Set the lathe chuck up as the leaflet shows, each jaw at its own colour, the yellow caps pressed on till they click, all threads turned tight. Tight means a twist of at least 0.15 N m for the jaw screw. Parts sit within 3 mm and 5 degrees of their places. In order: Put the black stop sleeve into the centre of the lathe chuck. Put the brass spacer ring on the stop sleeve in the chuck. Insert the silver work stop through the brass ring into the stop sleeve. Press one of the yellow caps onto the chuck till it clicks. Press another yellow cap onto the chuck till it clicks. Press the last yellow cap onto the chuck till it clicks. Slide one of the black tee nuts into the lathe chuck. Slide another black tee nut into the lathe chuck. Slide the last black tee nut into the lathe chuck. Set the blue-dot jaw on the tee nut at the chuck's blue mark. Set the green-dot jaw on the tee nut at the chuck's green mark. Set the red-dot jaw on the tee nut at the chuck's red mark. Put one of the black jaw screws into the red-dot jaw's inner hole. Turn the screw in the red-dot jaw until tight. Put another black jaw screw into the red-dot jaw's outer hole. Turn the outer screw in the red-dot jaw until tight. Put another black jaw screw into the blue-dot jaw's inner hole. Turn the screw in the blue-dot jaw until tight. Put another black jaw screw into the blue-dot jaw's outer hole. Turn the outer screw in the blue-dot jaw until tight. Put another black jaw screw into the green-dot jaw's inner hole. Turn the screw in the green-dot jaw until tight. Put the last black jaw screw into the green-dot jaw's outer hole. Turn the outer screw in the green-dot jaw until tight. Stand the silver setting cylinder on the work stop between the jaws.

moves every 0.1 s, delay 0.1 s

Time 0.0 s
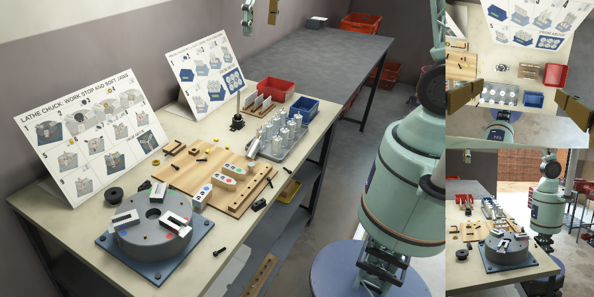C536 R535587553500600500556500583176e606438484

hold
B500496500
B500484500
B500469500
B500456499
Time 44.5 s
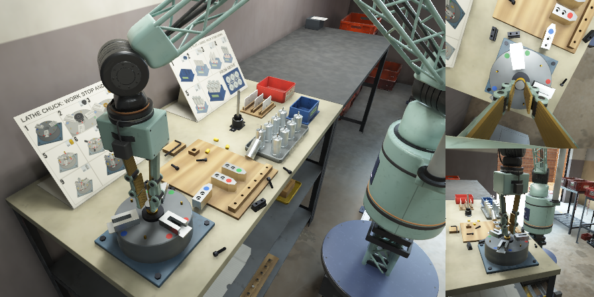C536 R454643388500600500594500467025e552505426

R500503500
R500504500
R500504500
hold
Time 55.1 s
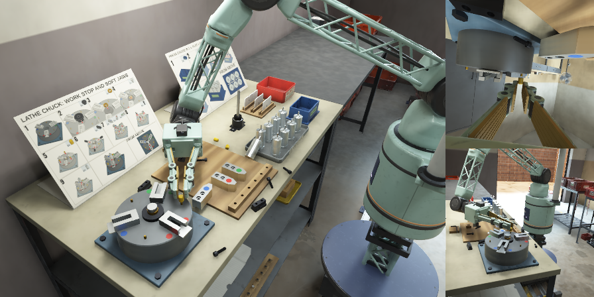C536 R472648403506509401600500506013e524537483

R500505500
R500505500
R500506500
R500506500
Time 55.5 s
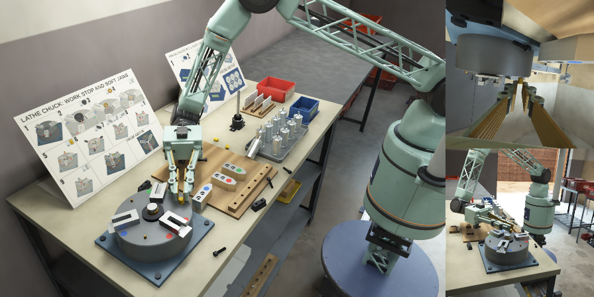C536 R472650403506509401600500506013e524539483

R500505500
R500506500
R500508500
R500500500500500500500
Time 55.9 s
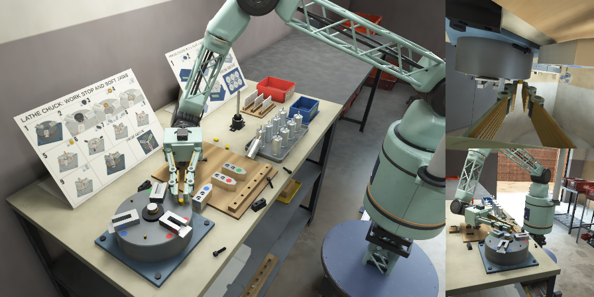C536 R472651403505507400600500505013e523541483

R500500500502500500500
hold
hold
R500501501499500500500
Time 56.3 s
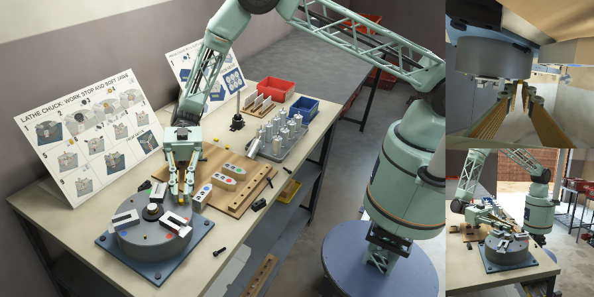C536 R472651403505509401600500505013e524539483

hold
R500500501500500500510
R500500501501500500507
hold
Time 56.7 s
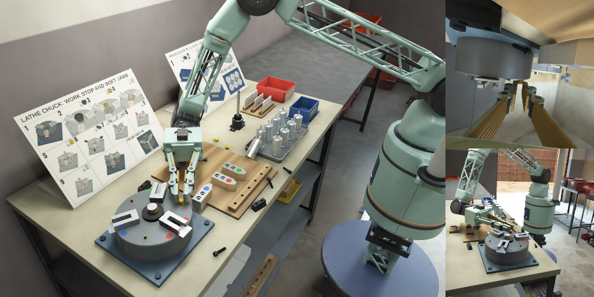C536 R472651403505508400600500505019e523540483

hold
hold
hold
R500490506501499500500
R501482515503498500504
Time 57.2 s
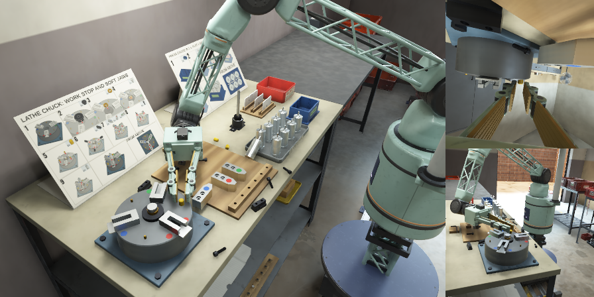C536 R472650404506509401600500506020e524539483

R507483533512494501500
R513494550521489503500
R517501561527485505500
R518507566531483506500
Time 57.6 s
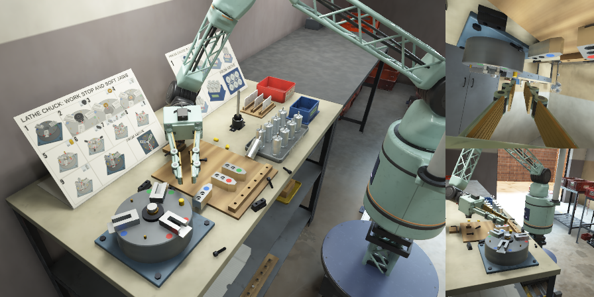C536 R477646423516532407598501518024e532524491

R519509566532482508500
R519509568533482510500
R519509568533481511500
R518508567532481513500
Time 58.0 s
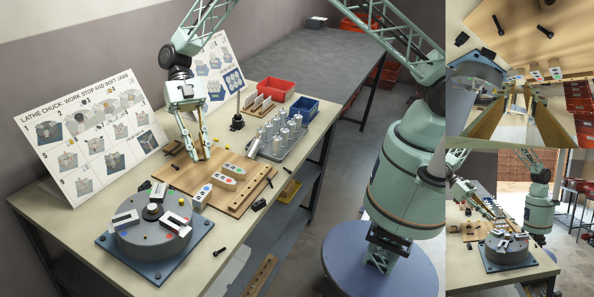C536 R485650451528569433592502540024e544508493

R518508567531481515500
R519507567531482516500
R518507568531482518500
R517508566529482519500
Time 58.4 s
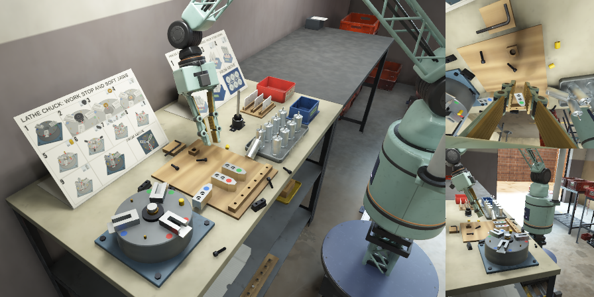C536 R492653479519593470579503561024e558491490

R516510560526484518500
R513512550522487516500
R508516530515491510500
R504517511
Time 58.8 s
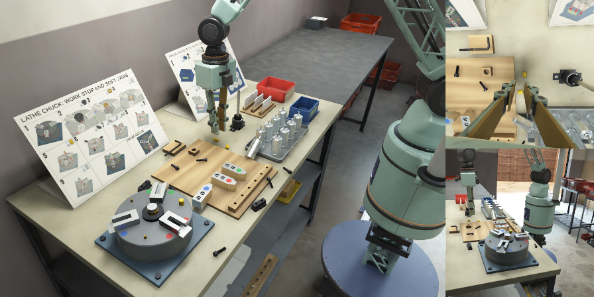C536 R497658499500600496567503574024e569481489

R500513502
R501505500503499500500
hold
R500500499
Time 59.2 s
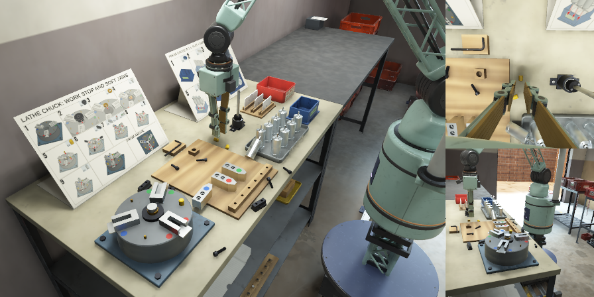C536 R497662500500600499566501575024e567483488

hold
hold
R500508501500499500500
R500515501500498500500
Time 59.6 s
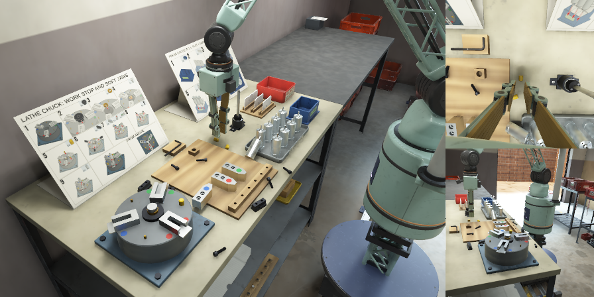C536 R497662499500600500565500576024e567482488

R500519501500498500500
R501516500500498500500
R500513501
R500511500
